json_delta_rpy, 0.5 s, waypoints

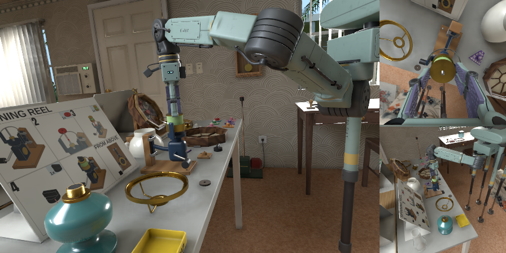R 729 -64 205, 0 0 -100, 9 -100 0, 56. Camera 653 715 306, 4 -98 -20, -100 -2 -8

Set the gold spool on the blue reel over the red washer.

{"arm": {"grip": 0.55}}
